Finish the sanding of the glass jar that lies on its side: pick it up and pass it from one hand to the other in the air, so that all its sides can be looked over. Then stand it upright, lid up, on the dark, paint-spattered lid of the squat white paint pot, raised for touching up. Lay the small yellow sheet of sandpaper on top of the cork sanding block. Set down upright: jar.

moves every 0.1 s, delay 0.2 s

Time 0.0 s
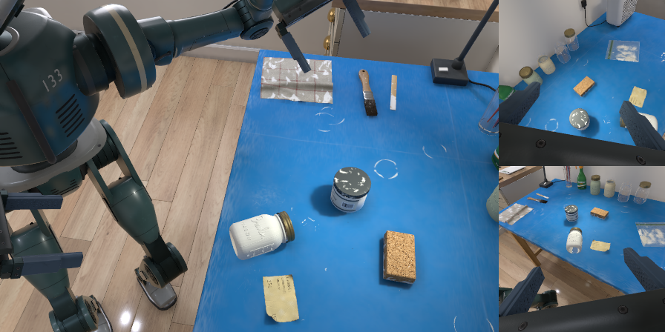C551 R440637335577552536549486414110e354669304 L543620412552562441415532459110e506648485

hold
R506507504500501501500 L494504501500500503500
R515518510500502503500 L486511502499499508500
R524527516500502505500 L479518503498497513500
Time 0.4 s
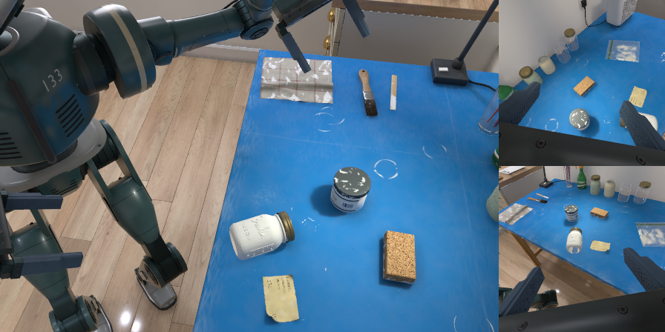C551 R440638335577552536549486414110e354669304 L542620412551562441414532459110e506648485

R530533520499503506500 L473522503497497516500
R531536521499504507500 L470523503497497517500
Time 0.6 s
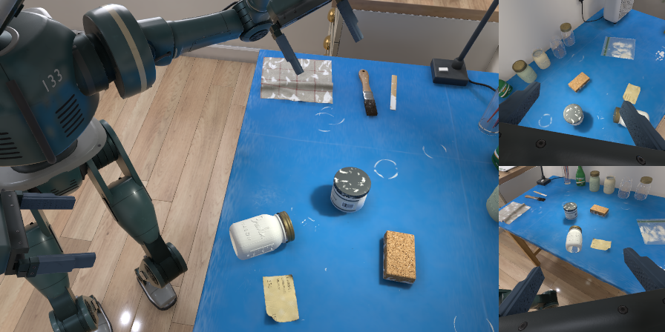C551 R444643338576554534548488413110e355670305 L539623412547565440413525458110e505649485

R531537521499504507500 L470524503498497518500
R532537521499504506500 L470524503498498518500
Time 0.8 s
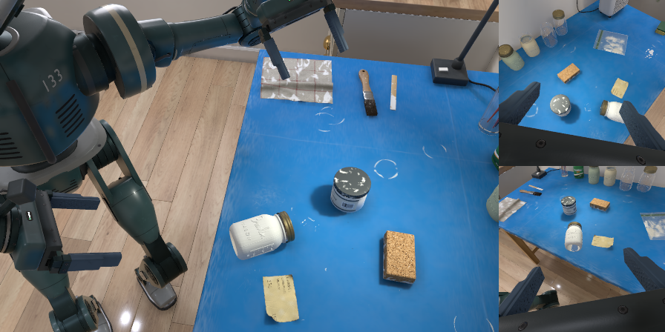C551 R451650343575558532547489412110e360672306 L532628413541569440412513455110e505653485

R532538522500504506500 L469523503497498518500e491517504
R532537522500504507500 L470523503497497518500e487514510
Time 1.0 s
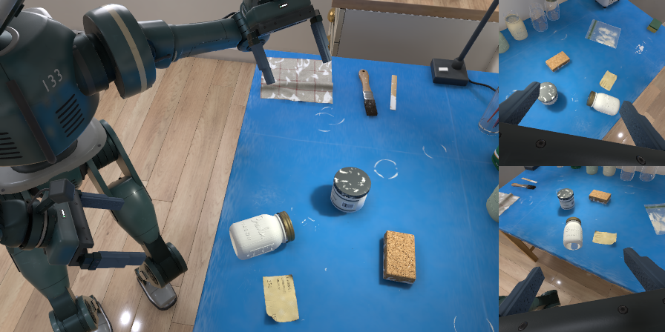C551 R457658347572562530544491411110e365673308 L526633414533573440412501453110e504656485

R531537521499504507500 L472523502498497518500e485512513
R531537521499503507500 L478523499498498518500e485511512
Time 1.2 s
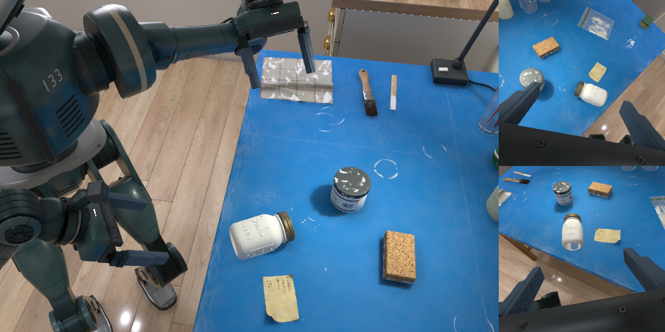C551 R466668353569567527542494409110e373676312 L517639415522575438414485451110e501662487

R532537522500503506500 L484522496497498518500e486511509
R532536522500504506500 L491522493497497518500
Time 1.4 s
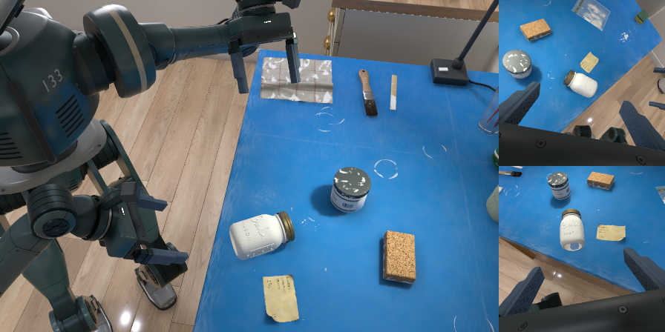C551 R471674357567570526540495409110e376677314 L513643415515577438417476450110e499663488

R531537521499504507500 L498521490497497518500
R531537521499504507500e527506527 L505521487498497517500
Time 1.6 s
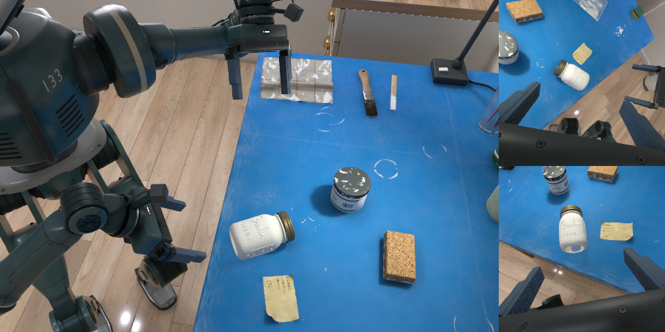C551 R478682361564573524538497408110e382679318 L510648414506577436422464449110e496666490

R531536521500504506500 L511521484498498517500
R526531519500503505500 L516521482497498517500
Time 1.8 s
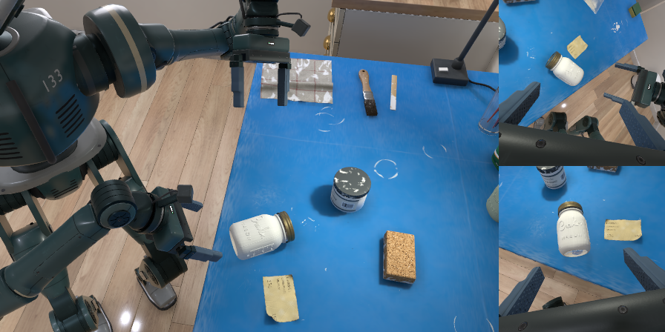C551 R485690366561576522536498407110e388679323 L510652411497576435429453448110e494668491

R521525514500502504500 L518520481497497518500
R513516508500502503500 L519520481497496518500
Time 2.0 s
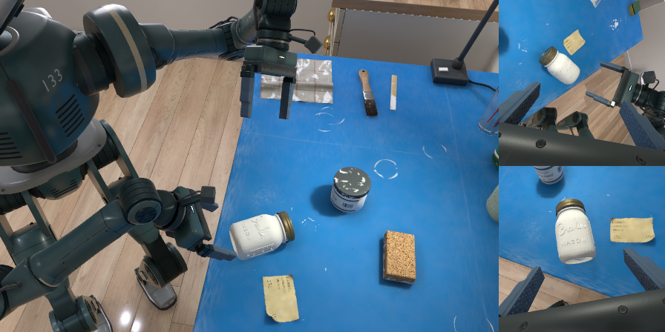C551 R492698370558579520533499406110e394681329 L513657408489574433436443448110e493669491

R505506503 L519520481497496517500e507497494
L519519481497497516500e509496493
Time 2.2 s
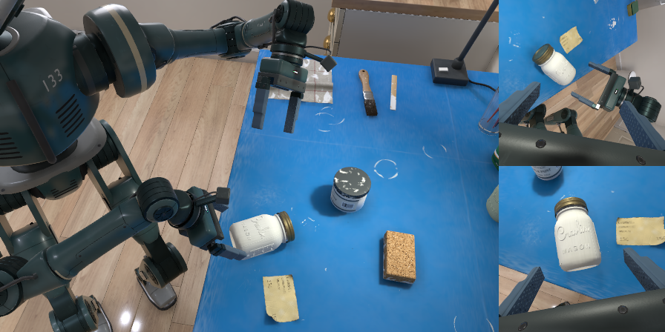C551 R496703373556581519532500405110e399681335 L518663403478569431449432447110e495667491

R500500500 L519518481497497516500e510493493
L517516484497497515500
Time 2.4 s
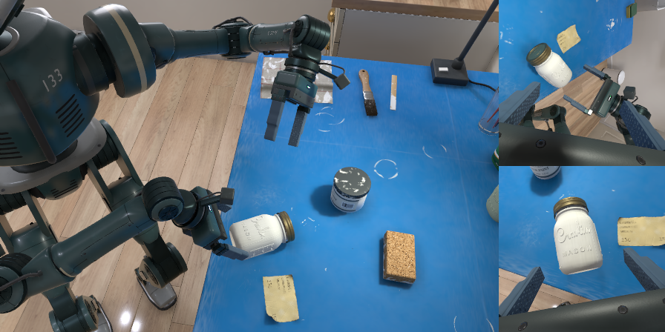C551 R496703374556581519531500405110e399681335 L522667398471565429459425448110e497666489

L513512487498497512500
L508508492499498506500
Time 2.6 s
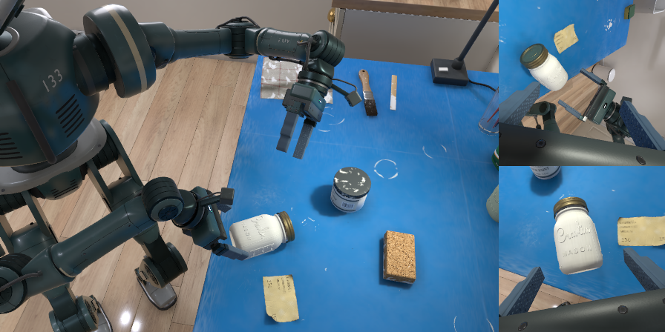C551 R496703374556581519531500405110e399681335 L526671395465559427470420449110e499664487

hold
L501500500500500500500
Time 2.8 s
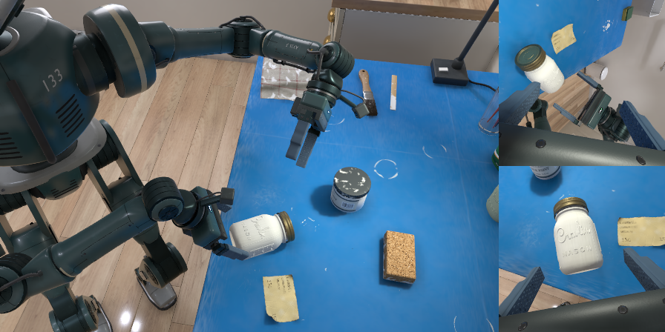C551 R496703374556581519531500405110e399681335 L527673393463557427475418449110e500663487

hold
hold
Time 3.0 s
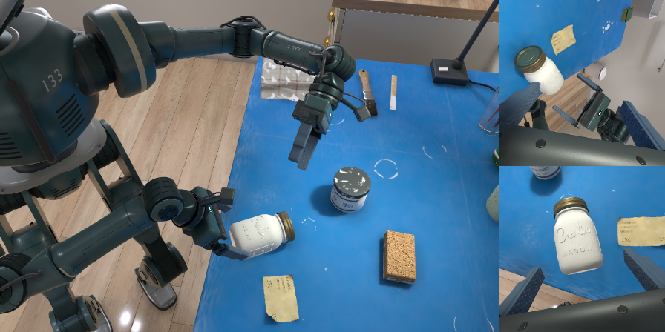C551 R496703374556581519531500405110e399681335 L528673392463557426475418449110e500663487

R504508503
R511520507
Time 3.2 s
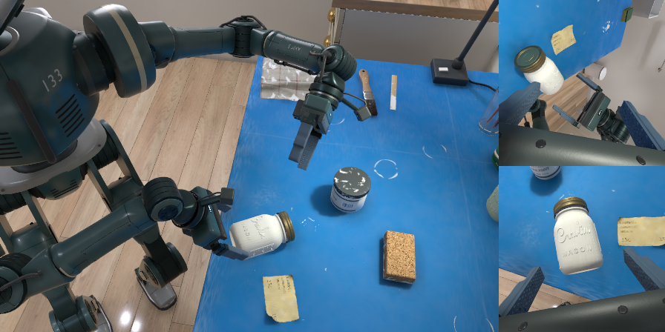C551 R496703374556581519531500405110e399681335 L528673393463557427475418449110e500663486

R516529509500501500500
R517532509
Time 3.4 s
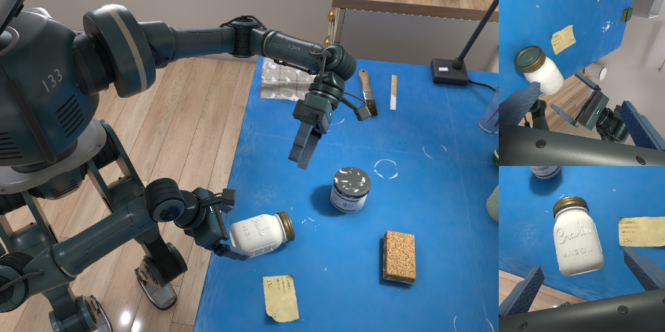C551 R498707375556581519531500405110e400681337 L528673393463557427475418449110e500663487

R515530507
R513524505
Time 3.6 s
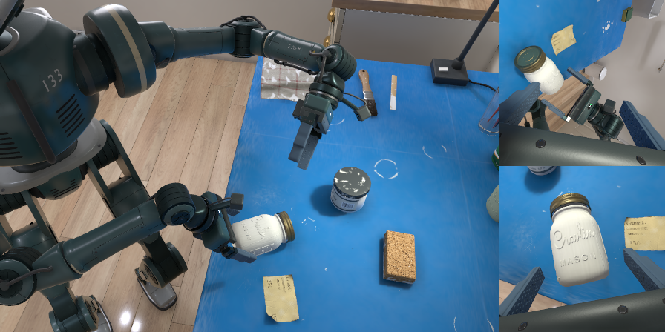C551 R501712376556581518531500405110e401682339 L528673393463557427475418449110e500663487

R508514503
R503506501e502498500
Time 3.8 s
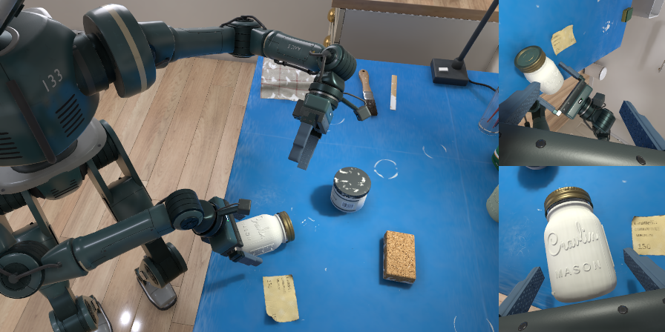C551 R504719378556581518531500405110e403683342 L528673393463557427475418449110e500663487

hold
hold
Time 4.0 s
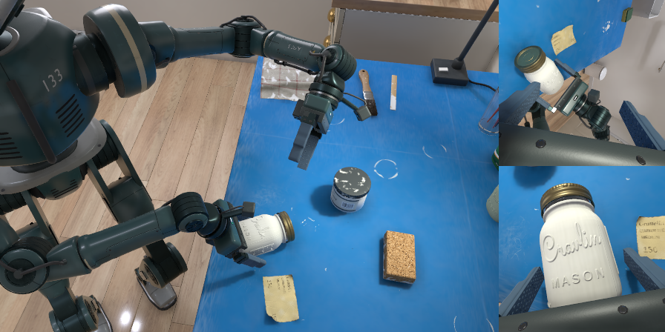C551 R506721379556581518531500405110e404683344 L528673393463557427475418449110e500663487

R500499500500500500460
R500499500500500500460
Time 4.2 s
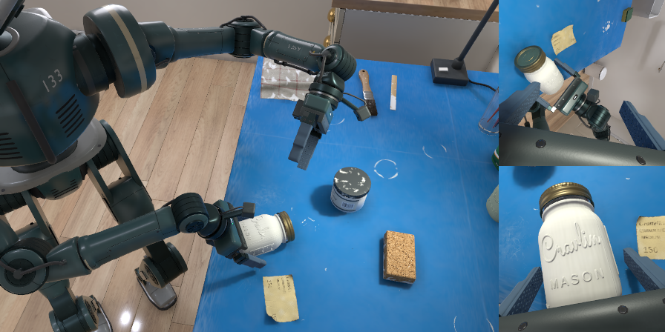C551 R506721378556581518531500405110e404682344 L528673393463557427475418449110e500663487

R500500500500500500460
R500500500500500500460
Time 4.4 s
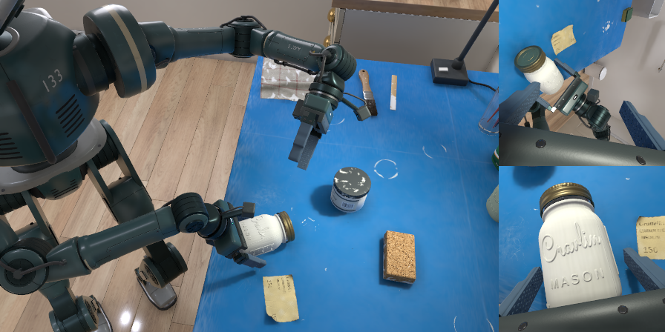C551 R506721378556581518531500405101e404682344 L528673393463557427475418449110e500663487

R500500500500500500460
R500500500500500500460
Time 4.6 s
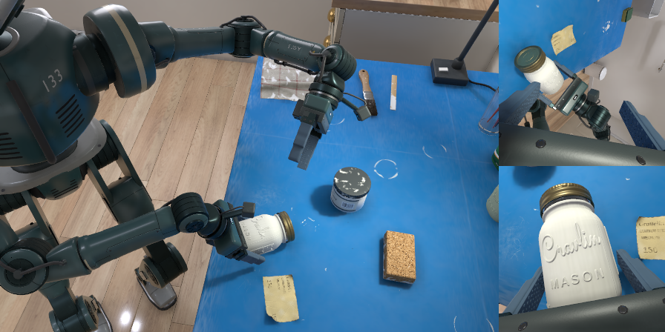C551 R506721378556581518531500405088e404682344 L528673393463557427475418449110e500663487

R500500500500500500460
R500500500500500500490
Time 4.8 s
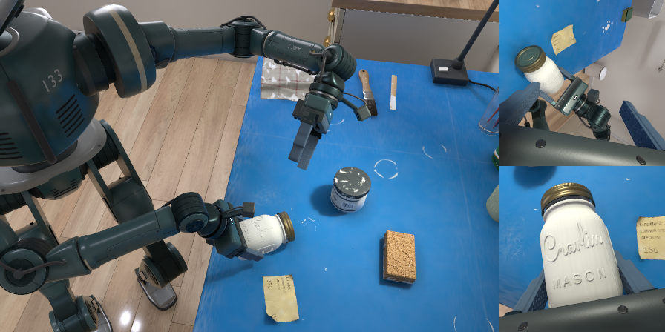C551 R506721378556581518531500405076e404682344 L528673393463557427475418449110e500663487

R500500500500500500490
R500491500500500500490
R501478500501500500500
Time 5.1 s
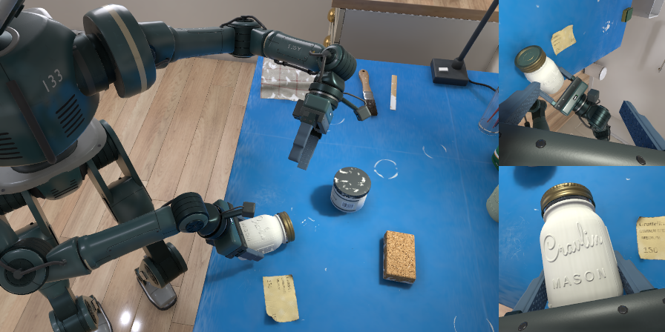C551 R506721378556581518531500405076e404682344 L528673393463557427475418449110e500663487

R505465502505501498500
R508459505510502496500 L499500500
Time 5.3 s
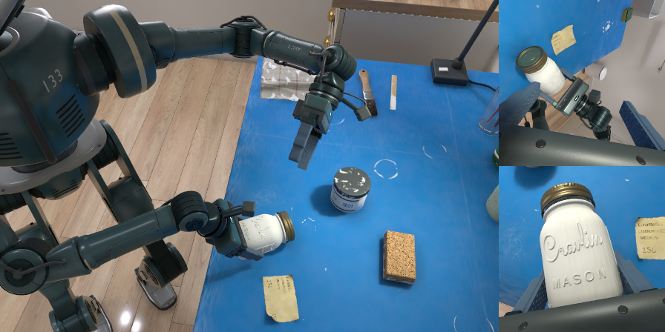C551 R506717378556581518531501405076e405681343 L528673393463557427475418449110e500663486

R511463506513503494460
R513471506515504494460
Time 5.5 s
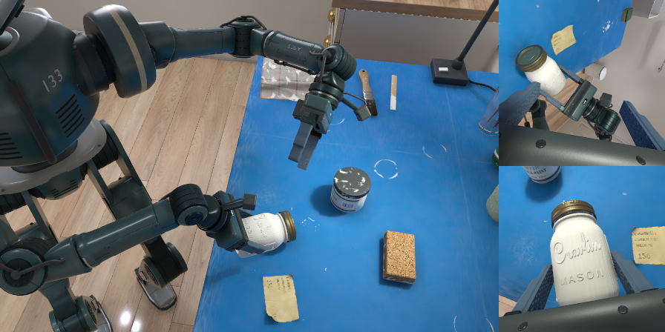C551 R507711379558579521530504405077e405680342 L528673393463557427475418449110e500663486

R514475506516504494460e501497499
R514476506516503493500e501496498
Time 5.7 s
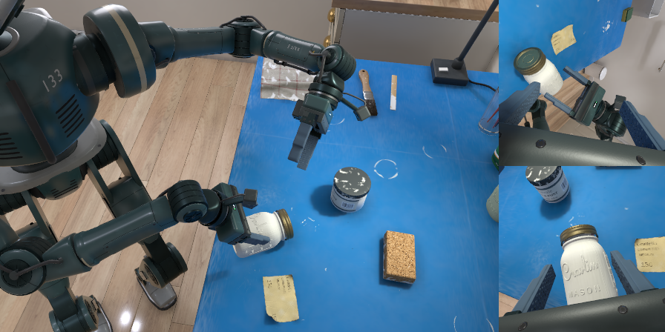C551 R510702380563572530527515405077e406679342 L527673393463557427475418449110e500663487

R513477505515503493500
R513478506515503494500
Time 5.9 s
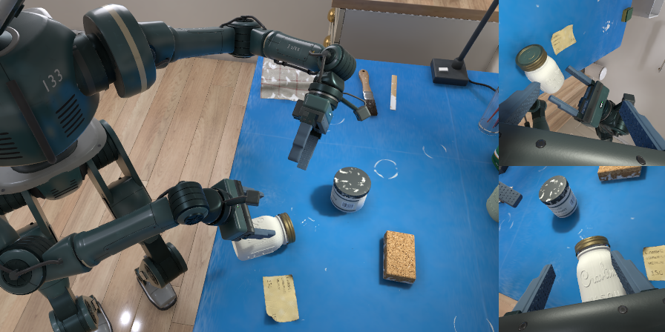C551 R514696382567565536526526407077e406678342 L527673393463557427475418449110e500663487

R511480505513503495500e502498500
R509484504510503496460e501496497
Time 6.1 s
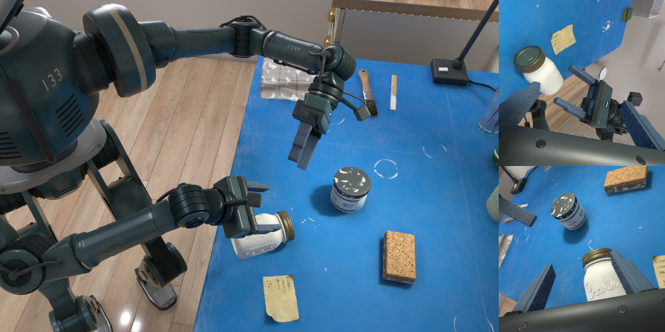C551 R516691383571557542525535410073e407678343 L527673393463557427475418449110e500663487

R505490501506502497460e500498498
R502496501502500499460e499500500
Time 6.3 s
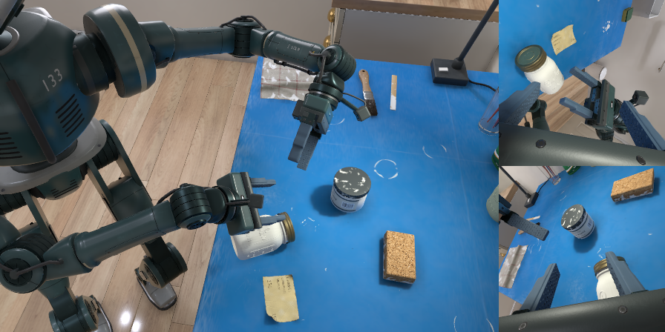C551 R518688384573553544524540412060e407677342 L528673393463557427475418449110e500663487

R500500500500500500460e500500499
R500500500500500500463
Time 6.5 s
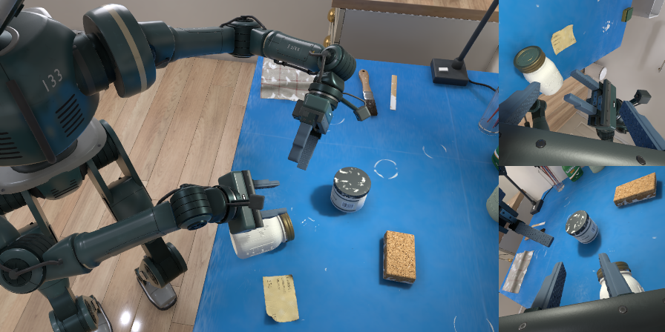C551 R519687384574550545524543413037e407677342 L527673393463557427475418449110e500663487

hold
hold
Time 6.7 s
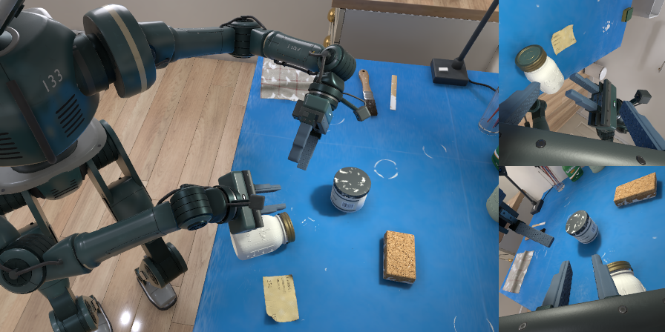C551 R519687384574550545524543413019e407677342 L528673393463557427475418449110e500663487

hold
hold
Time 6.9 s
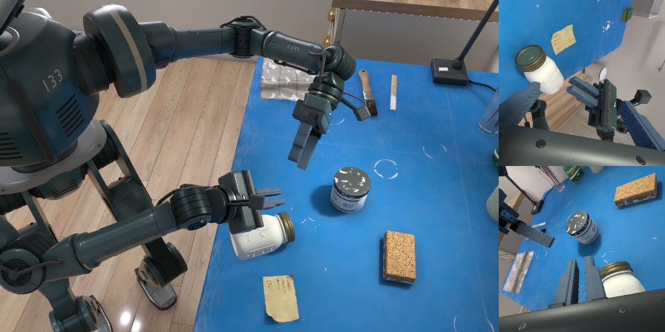C551 R519687384574550545524543413001e407677342 L527673393463557427475418449110e500663487

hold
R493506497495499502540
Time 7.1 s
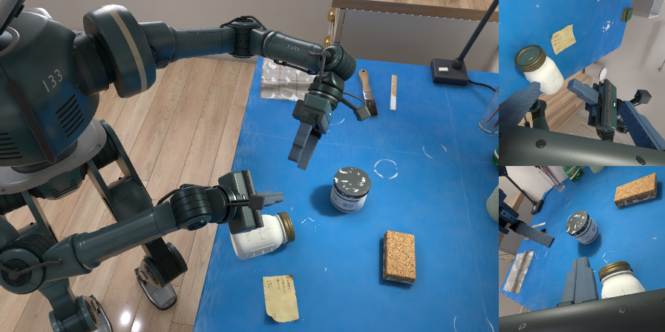C551 R519687384574550545524543413000e407677342 L528673393463557427475418449110e500663487

R485511494490498504540
R479515491487498505540
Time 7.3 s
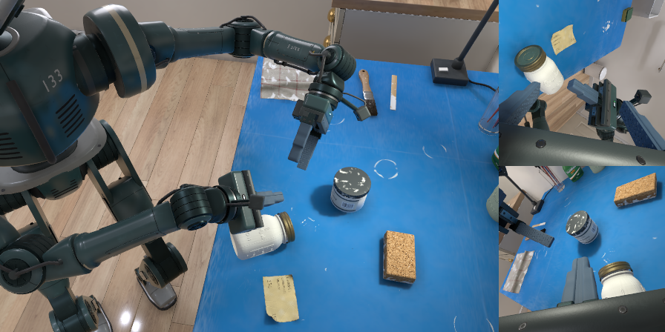C551 R519687384574551545524542413000e407677342 L528673393463557427475418449110e500663487

R477517489485497506540
R476518488483497507540
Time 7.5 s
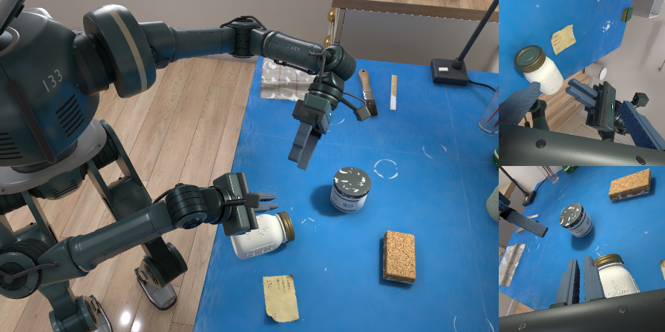C551 R515690382571557541524535410013e406677340 L527673393463557427475418449110e500663487

R476518488483497507540
R475518489484497507540
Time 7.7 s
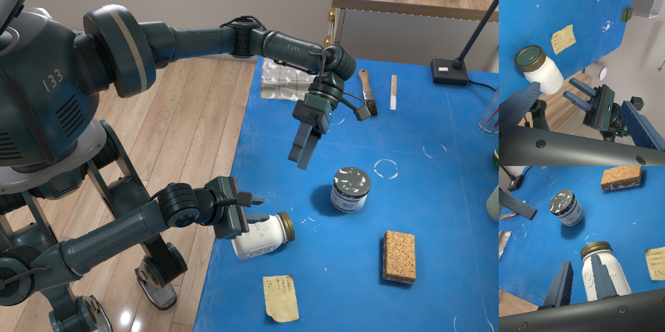C551 R508695379566567534525522406035e403676335 L528673393463557427475418449110e500663487

R476517489485497507540
R481514491487497506540
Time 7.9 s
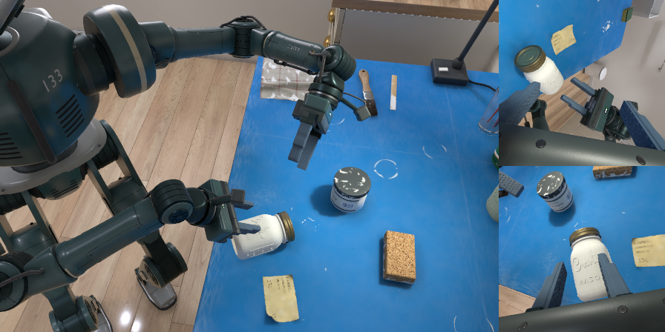C551 R502699377562574526526512404053e402675332 L527673393463557427475418449110e500663487

R486510493490498504540
R492506496495499502539
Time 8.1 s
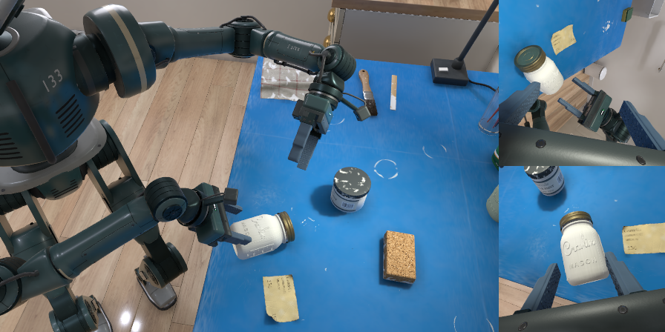C551 R499701375559578521527505404067e401674330 L527673393463557427475418449110e500663487

hold
hold
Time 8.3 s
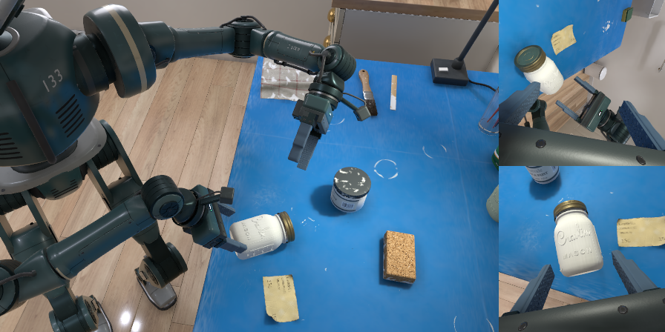C551 R496703374557580517529500404085e400673329 L528673393463557427475418449110e500663487

hold
hold
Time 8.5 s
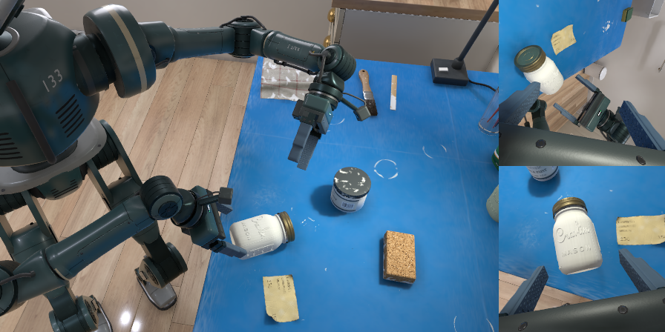C551 R496703374557581517529500404103e400673329 L527673393463557427475418449110e500663487

hold
R507512504
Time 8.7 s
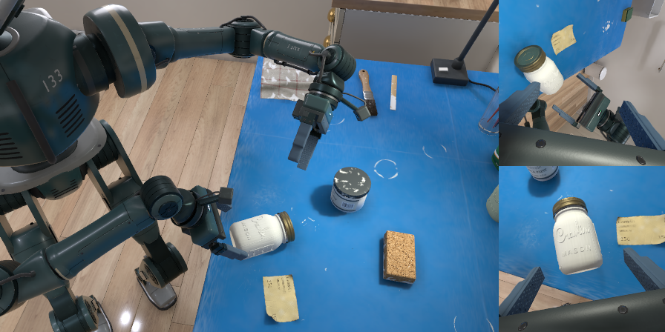C551 R496703374557581517529500404110e400673329 L527673393463557427475418449110e500663487

R514525509
R518532510
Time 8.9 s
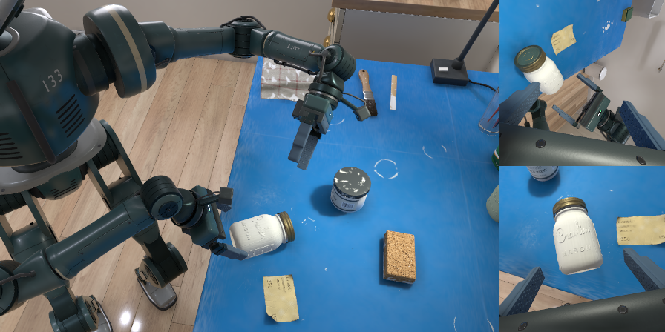C551 R496704374557581517529500404110e400673329 L527673393463557427475418449110e500663487

R518532508500499500500
R514527506
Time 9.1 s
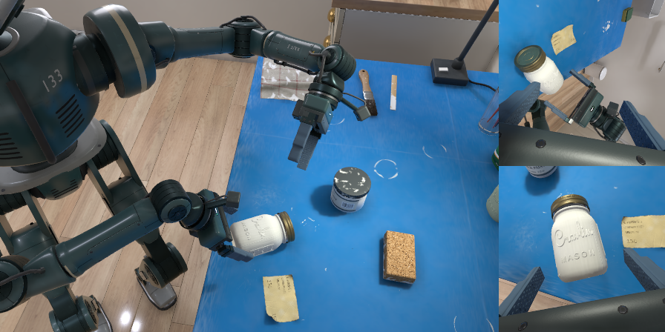C551 R501712376557581517529500404110e403676334 L528673393463557427475418449110e500663487

R510520504
R506511502
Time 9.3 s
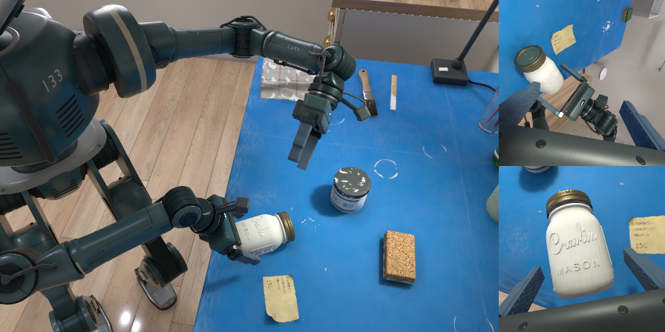C551 R504718378556581518530500405110e405677338 L528673392463557427475418449110e500663487

hold
hold
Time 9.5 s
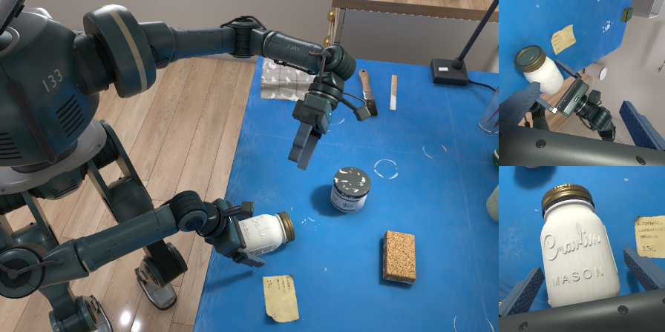C551 R506721378556581518530500405110e405677340 L528673393463557427475418449110e500663487

hold
R500500499500500500460
R500500499500500500460
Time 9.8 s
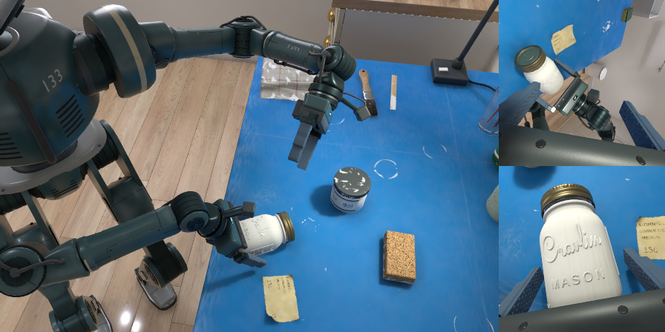C551 R506721378556581518530500405110e405677340 L527673393463557427475418449110e500663487

R500500500500501500460
R500500500500501500460
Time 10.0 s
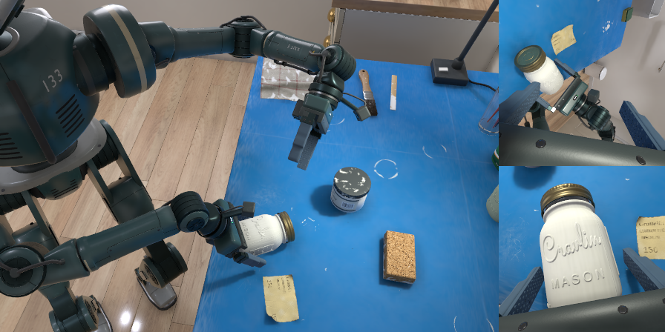C551 R506721378556581518530500405104e405677340 L528673393463557427475418449110e500663487

R500500500500500500460
R500500499499500500460
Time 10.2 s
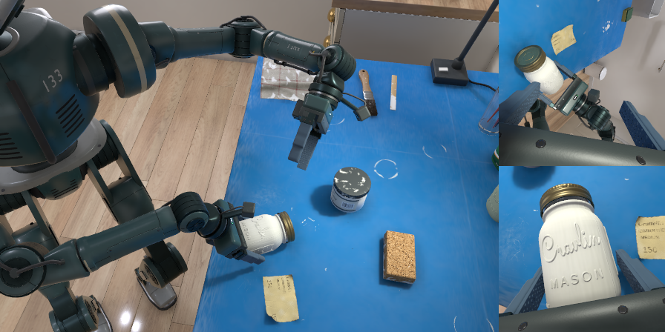C551 R506721378557581517529500404082e405677340 L527673393463557427475418449110e500663487

R500500499500500500490
R500500500500500500490
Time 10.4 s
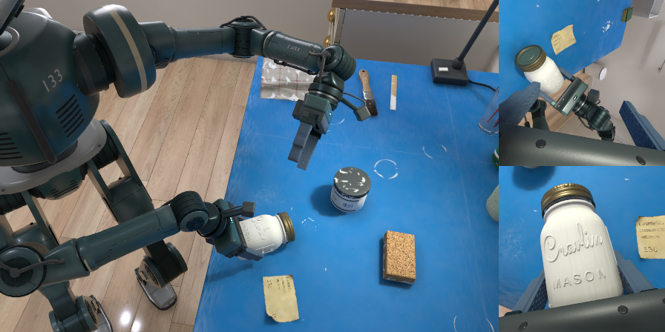C551 R506721378557581518529500404076e405677340 L527673393463557427475418449110e500663487

R500493500500500500490
R501479500
